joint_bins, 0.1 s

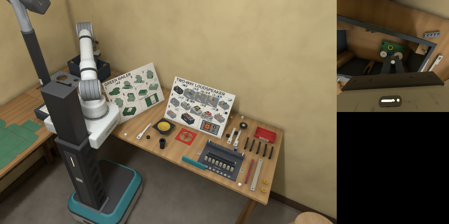R joints -36 59 69 0 53 23, 609 392 923, -1 -1 -100, 23 -97 1, 12. Torso joints 599. Base. Camera -787 -756 2012, 69 24 -68, 37 -93 5

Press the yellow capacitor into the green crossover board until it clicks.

128 132 125 128 127 128 0 128 128 128 128
